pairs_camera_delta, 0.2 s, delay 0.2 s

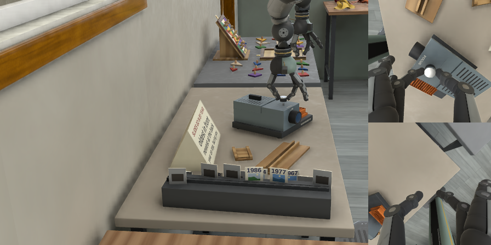R 514 -310 2287, 5 94 34, 83 -23 51, 27, tips 0 -23 145, 23 99 132, 0 21 147, -23 103 129. L 357 -96 1866, 8 94 33, -98 1 21, 19, tips 0 20 145, 23 -77 145, 0 -17 146, -23 -78 145. Base. Camera 702, -6 -94 -34

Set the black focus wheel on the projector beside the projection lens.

R: position x=+0 y=+0 z=+0 rotation rx=+0.0 ry=+0.0 rz=+0.0 grip=+1 thumb thumb_x=+0 thumb_y=+0 thumb_z=+0 index index_x=+0 index_y=+3 index_z=-2 middle middle_x=+0 middle_y=+0 middle_z=+0 ring ring_x=+0 ring_y=+0 ring_z=+0 | L: position x=+1 y=+10 z=+3 rotation rx=+0.0 ry=-0.1 rz=+0.1 grip=-15 thumb thumb_x=+0 thumb_y=-11 thumb_z=-4 index index_x=+0 index_y=+0 index_z=+0 middle middle_x=+0 middle_y=+16 middle_z=-6 ring ring_x=+0 ring_y=+0 ring_z=+0 | base forward=+0 left=+0 turn_left=+0.0
